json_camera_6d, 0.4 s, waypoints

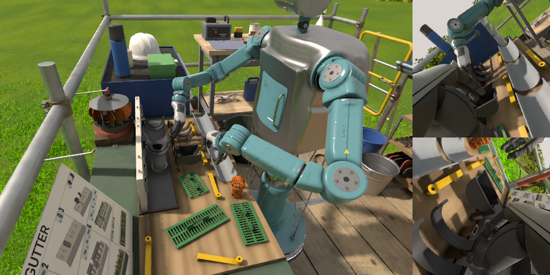R -145 -21 1101, -39 80 45, 24 56 -79, 7, tips 15 30 124, 16 61 125, 6 43 74. L 23 59 892, -15 66 73, 44 71 -55, 63, tips 15 -7 125, 21 -86 125, 4 -86 125. Base. Camera 1456, 4 -82 -57
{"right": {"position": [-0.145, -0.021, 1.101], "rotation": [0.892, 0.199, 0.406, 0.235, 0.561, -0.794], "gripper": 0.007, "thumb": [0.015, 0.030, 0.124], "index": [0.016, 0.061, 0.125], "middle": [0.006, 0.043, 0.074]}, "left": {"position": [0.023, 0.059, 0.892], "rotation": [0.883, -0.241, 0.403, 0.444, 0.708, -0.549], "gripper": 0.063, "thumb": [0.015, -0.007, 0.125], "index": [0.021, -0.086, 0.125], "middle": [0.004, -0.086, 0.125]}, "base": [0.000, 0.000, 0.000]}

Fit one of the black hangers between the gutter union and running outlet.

{"right": {"position": [-0.145, -0.026, 1.098], "rotation": [0.892, 0.199, 0.405, 0.235, 0.561, -0.794], "gripper": 0.000, "thumb": [0.016, 0.048, 0.119], "index": [0.019, 0.044, 0.119], "middle": [0.006, 0.044, 0.068]}, "left": {"position": [0.023, 0.059, 0.892], "rotation": [0.883, -0.241, 0.403, 0.444, 0.708, -0.549], "gripper": 0.064, "thumb": [0.015, -0.007, 0.125], "index": [0.021, -0.086, 0.125], "middle": [0.004, -0.086, 0.125]}, "base": [0.000, 0.000, 0.000]}
